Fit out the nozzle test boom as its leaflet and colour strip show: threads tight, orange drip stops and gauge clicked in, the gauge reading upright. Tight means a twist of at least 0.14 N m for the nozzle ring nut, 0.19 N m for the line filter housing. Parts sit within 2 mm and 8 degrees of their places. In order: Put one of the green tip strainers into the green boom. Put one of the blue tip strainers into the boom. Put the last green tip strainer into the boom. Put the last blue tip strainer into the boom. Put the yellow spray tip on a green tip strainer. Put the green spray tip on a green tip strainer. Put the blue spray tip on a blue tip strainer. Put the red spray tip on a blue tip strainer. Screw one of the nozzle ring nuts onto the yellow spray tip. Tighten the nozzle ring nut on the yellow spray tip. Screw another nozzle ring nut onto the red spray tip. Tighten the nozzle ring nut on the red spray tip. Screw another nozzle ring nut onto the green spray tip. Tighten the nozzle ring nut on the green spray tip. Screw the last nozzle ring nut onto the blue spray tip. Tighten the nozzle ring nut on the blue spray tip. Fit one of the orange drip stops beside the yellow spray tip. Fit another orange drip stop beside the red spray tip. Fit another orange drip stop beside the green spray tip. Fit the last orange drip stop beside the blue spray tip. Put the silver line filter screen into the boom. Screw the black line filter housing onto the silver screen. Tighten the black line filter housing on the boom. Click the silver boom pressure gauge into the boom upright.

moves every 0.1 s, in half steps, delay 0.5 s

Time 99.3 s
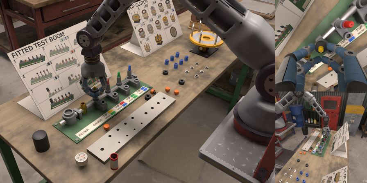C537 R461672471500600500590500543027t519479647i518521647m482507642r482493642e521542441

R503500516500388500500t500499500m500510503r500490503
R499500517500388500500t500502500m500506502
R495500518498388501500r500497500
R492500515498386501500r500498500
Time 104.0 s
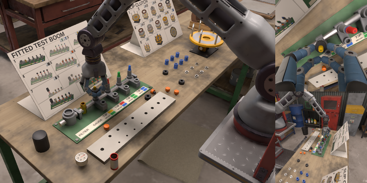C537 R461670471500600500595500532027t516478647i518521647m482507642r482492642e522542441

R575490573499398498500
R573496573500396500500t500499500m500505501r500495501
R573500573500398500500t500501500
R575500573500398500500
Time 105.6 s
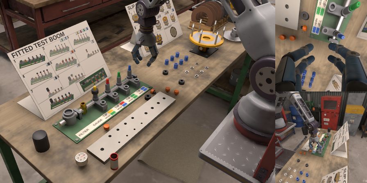C537 R516665525500600500402500520037t518474646i518526647m482526647r482474647e554535472

R548540548502432499500
R536532535503448501500
R521522521501470502500
R509510508500488500500
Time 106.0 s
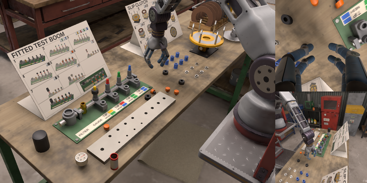C537 R531677539500600500412500453037t518474646i518526647m482526647r482474647e560545483

hold
hold
R498508501
R498520501
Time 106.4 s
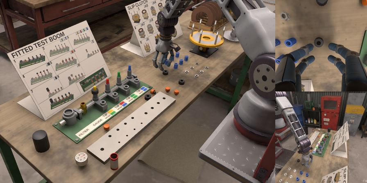C537 R539684548500600500436500423037t518474646i518526647m482526647r482474647e564551489

R500526500
R500526500t500501500i500498500m500498500r500502500
R500520500t500505500i500495500m500495500r500505500
R500512500i500495500r500505500
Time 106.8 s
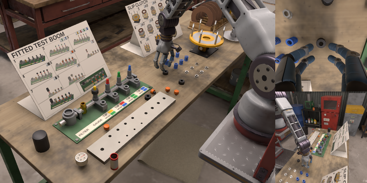C537 R539685548500600500437500422037t518474646i518526647m482526647r482474647e564552490

R500506500t500504500i500495500m500495500r500505500
Rt500504500i500495500m500495500r500505500
Rt500502500i500499500
Rt500506498i500491497m500492497r500508497
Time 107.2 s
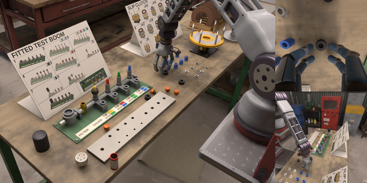C537 R539690548500600500437500422034t518475646i518525647m482524647r482476647e563556491

Rt500512495i500481492m500484493r500516493
Rt500517493i500474489m500479490r500522490
R497498499i500476490r500516493
R491484492500496500500t500518493i500474489m500489495r500511495
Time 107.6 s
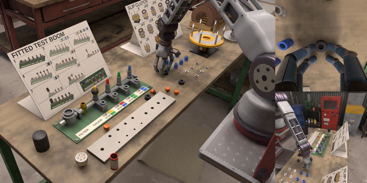C537 R539691548500600500437500422027t518479647i518521647m482518647r482482647e563556492

R479470481500490500500i500475490
R460456466500480500500
R443450453500472500500
R433444446500468500500
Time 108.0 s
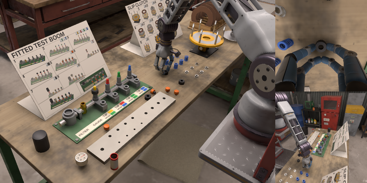C537 R539690548500600500437500422023t518480646i518519646m482506641r482495641e563556492

R430442442500466500500
R429440440500466500500
R428442439498466501500
R426444439498464501500
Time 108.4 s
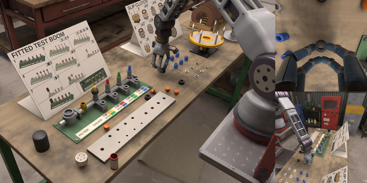C537 R529681539500600500451500413023t518481646i518520646m482506641r482494642e559548485

R426446439499464498500
R423456436500462500500
R418470433498460501500
R418484431498460501500
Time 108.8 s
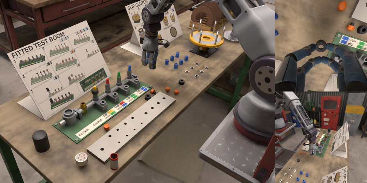C537 R516670528500600501472501404023t518481646i518520646m482506641r482494642e552539474

R415492430498460501500
R417494430500460500500
R415496430500460500500
R420498433498462501500
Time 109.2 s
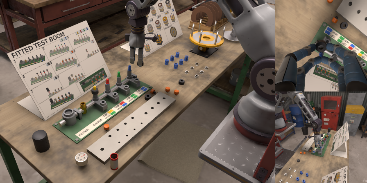C537 R499660514500600501500501400023t518481646i518520646m482506641r482494642e545533463

R429498440498464501500
R443496453501472502500
R458498465501480502500
R478500482498488501500
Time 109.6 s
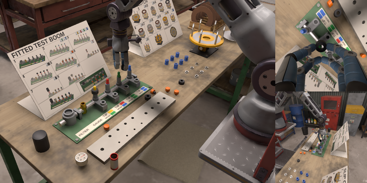C537 R481658499501600501530500405023t518481646i518520646m482506641r482494642e536534454

R492500494
hold
hold
R502516499
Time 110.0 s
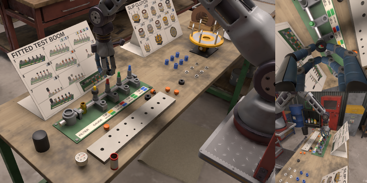C537 R468658488500600501550500413023t518481646i518520646m482506641r482494642e530536448

R502532499
R503538501
R503532501
R500526500
R500518500
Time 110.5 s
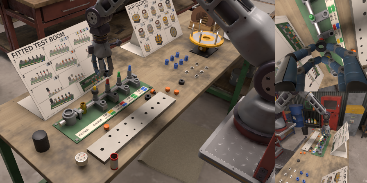C537 R467658487500600500551500414023t518481646i518520646m482506641r482494642e529537448

R500516500
R500518500
R500516500
R500510500
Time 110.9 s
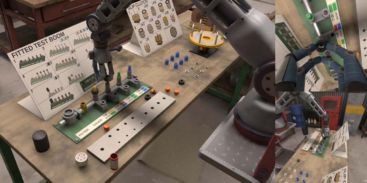C537 R467666487500600500551500414023t518481646i518520646m482506641r482494642e527541450

R500506500
R500504500
R500504500
hold
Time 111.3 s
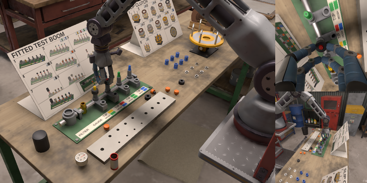C537 R467670487500600500551500414023t518481646i518520646m482506641r482494642e526543450

hold
R498502507502548499500t501525488i500463481m500479488r500521488
R496502514502596499500t501531483i500455472m500472481r500529480
R497504518500614500500m500471481
R502504518500616500500t500532482i500454471m500471480r500529479
R507502517500616500500r500529480
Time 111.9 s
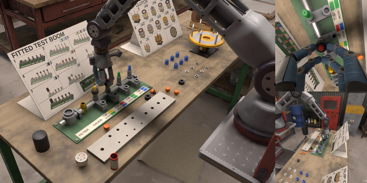C537 R467671487500600500551500414023t518481646i518520646m482506641r482494642e525544451

R509502516500616500500
R512502513500616500500
R516502510502616499500
R516502505502616499500
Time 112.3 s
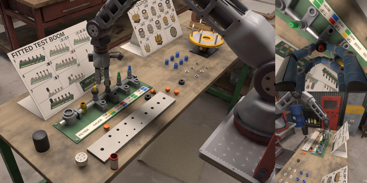C537 R467671490500600500488500401022t519482646i518520646m482505641r482495641e525545452

R518502503500614500500
R516502499500614500500
R517502495502616499500
R514502491502616499500
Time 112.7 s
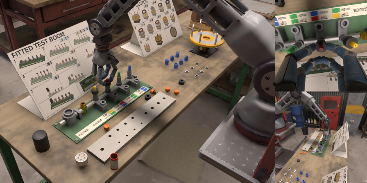C537 R469671493500600500416500445022t519482645i518520646m482505641r482495641e527545454

R513502489500616500500
R510502486500616500500
R507502483500616500500
R503502482500616500500
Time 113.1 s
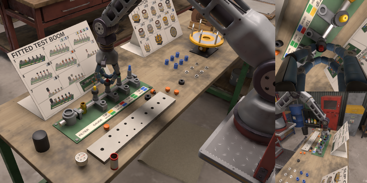C537 R473671494500600500407500537022t519482646i518519646m482505641r482495641e528543454

R499502484499616498500
R495502483501616497500
R491502484502616499500
R490502487500616500500
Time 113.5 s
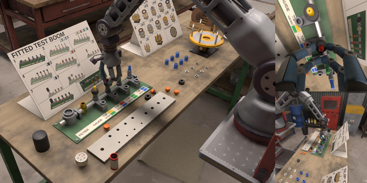C537 R475671491500600500458499591022t519482646i518519646m482505641r482495641e529540453

R486502490500616500500
R483502493500616500500
R482502495500614500500
R481502500500614500500
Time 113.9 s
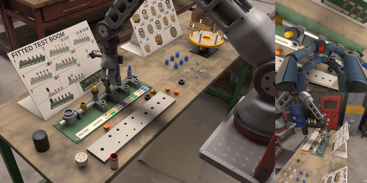C537 R475671487500600501541499591022t519482645i518519646m482505641r482495641e529540451

R482502502500608500500t500525488i501463481m500477486r500523486
R490502503500566500500t500509497i500486496m500492496r500508496
R498502501500512500500t500499500i500499500m500500501r500501500
R508502500500452500500i500501500m500501500r500499500
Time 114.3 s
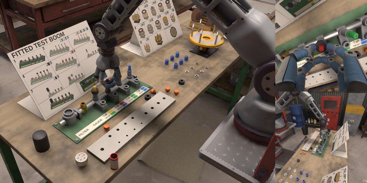C537 R472671485500600500596500528022t519482646i518519646m482505641r482495641e527541450

R515502500500406500500
R518502503500384500500t500500499m500500499r500500499
R518500503498382501500t500498500i500502500m500502500r500498500
R515500508498382501500t500494500i500505500m500510502r500491502
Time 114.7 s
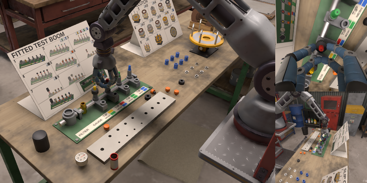C537 R470671485500600500595500469023t518481646i518520647m482506642r482495642e526542450

R512498513500382500500t500492500m500514503r500486503
R511500515500382500500t500495501m500514504r500486504
R507500517500382500500t500499501i500501500m500510503r500489503
R503500518498384501500t500502501m500506502
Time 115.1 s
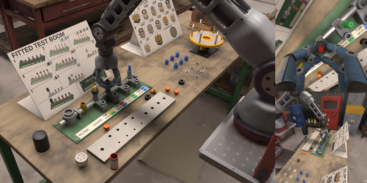C537 R473672485500600501593500536027t519479646i518522647m482507642r482493642e528540450

R499498517498384501500r500496501
R495500518500382500500m500502500
R492500515500382500500
R490500514500382500500
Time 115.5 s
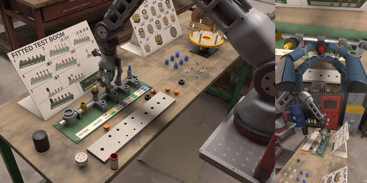C537 R476671489500600501522499598039t519472647i518527647m482522646r482478646e529540452

R485500513498382501500
R483502507498384501500
R482500503500384500500
R483500499500382500500
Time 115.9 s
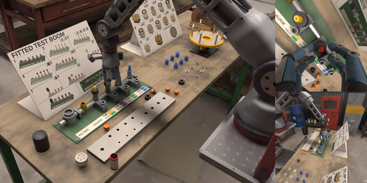C537 R475671492500600501448500586037t519474647i518526647m482525647r482475647e529542454

R482500497500382500500t500503500i500498500m500499500r500502500
R485500492498382501500t500506500i500494500m500495500r500506500
R486500490498390501500t500509500i500491500m500492500r500509500
R491502492500428500500t500506500i500489500m500489500r500506500
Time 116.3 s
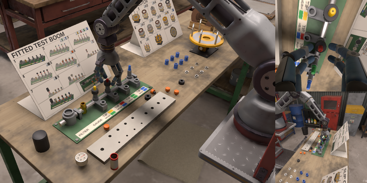C537 R471671494500600500400500505037t519474647i518526647m482526646r482474647e527544454

R495500497501470502500t500501500i500499500m500495501r500506500
R498500501501496502500m500495500r500505500
R501500502500512500500t500515494i500481492m500485493r500517493
R506500505500552500500t500527487i500463481m500469482r500532482
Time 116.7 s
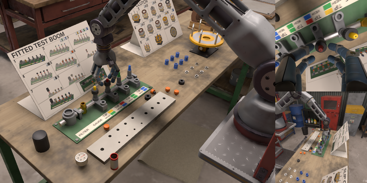C537 R468671493500600500425500434030t519478647i518523647m482523646r482477647e526545453

R511500509500594500500t500536480i500453470m500462473r500539472
R515500508500616500500m500470479r500530478
R518500505499618498500
R517500501499618498500i500455471
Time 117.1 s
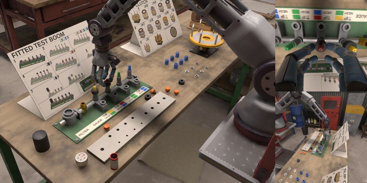C537 R468671492500600500440500420027t519479647i518521647m482515647r482485647e526545453

R518498497502618499500
R517498493502620499500
R513500489500620500500
R511500488500618500500
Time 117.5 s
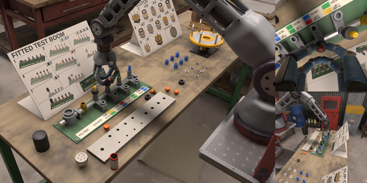C537 R470671494500600500403500476022t519481646i518519646m482505641r482496641e527544454

R508498485500618500500
R505498484500618500500
R501500483500618500500
R497500482502618499500
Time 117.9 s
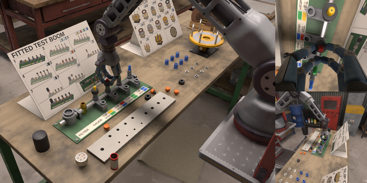C537 R474672493500600500420500560022t519481646i518519646m482505641r482496641e529542454

R493498483502618499500
R489498485500618500500
R486500488500620500500
R483500493500620500500
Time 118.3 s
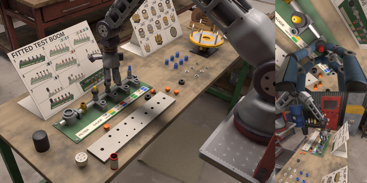C537 R476672489500600500506500600022t519481646i518519646m482505641r482496641e529540452

R482500495502618499500
R483500499502618499500
R484500501500610500500
R490500503500570500500
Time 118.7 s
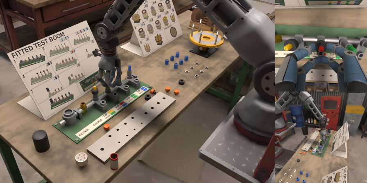C537 R474672486500600500573500568022t519481646i518519646m482505641r482496641e528540450

R496500501
hold
R501498502500500500500
Rt500526488i500463481m500477486r500523486
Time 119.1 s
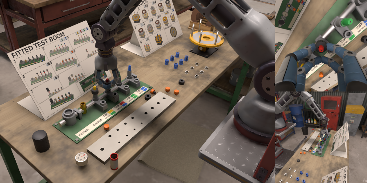C537 R471672485500600500599500487022t518481646i518519646m482505641r482496641e526542450

R501500502500496500500t500509497i500486496m500491496r500509496
R502500499500486500500t500499500i500500501m500500501r500500501
R508500500500448500500i500500499m500501500r500500499
R515500500500408500500i500500499r500500499
R517500501500390500500t500500499i500500499m500500499r500500499
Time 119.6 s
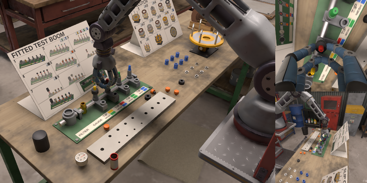C537 R470672485500600500594500467022t518481646i518519646m482505641r482496642e526542450

R518500503500386500500t500498500i500502500m500502500r500498500
R515500508498386501500t500493500i500506500m500510502r500490502
R514500512498386501500t500492500m500514503r500485503
R511500515498386501500t500495500i500503500m500514503r500485503
